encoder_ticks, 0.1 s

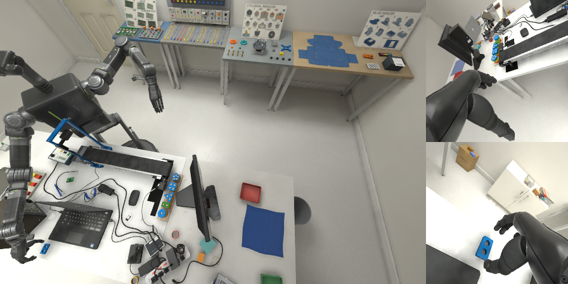R joints 41 38 -14 51 17 -60 37, 572 -571 55, 0 0 -100, 70 -71 0, 64, tips 15 8 124, 23 86 125, 6 86 125, -10 41 66, -21 39 59. L joints 71 126 -71 122 121 -53 -34, 246 472 301, 1 0 -100, -91 42 -1, 96, tips 15 12 123, 21 -106 124, 4 -106 125, -13 -107 122, -28 -104 102. Torso joints 310. Base. Camera 1107 373 1163, -40 25 -88, 58 81 -3
2514,2483,1892,2633,2237,1367,2467,64,15,8,124,23,86,125,6,86,125,-10,41,66,-21,39,59,2858,3476,1236,3438,3424,1448,1657,96,15,12,123,21,-106,124,4,-106,125,-13,-107,122,-28,-104,102,310,0,0,2048

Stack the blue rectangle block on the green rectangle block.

2522,2469,1887,2579,2235,1415,2454,52,15,18,124,23,82,125,6,82,125,-10,41,64,-22,39,58,2858,3476,1236,3438,3424,1448,1657,96,15,12,123,21,-106,124,4,-106,125,-13,-107,122,-28,-104,102,310,0,0,2048
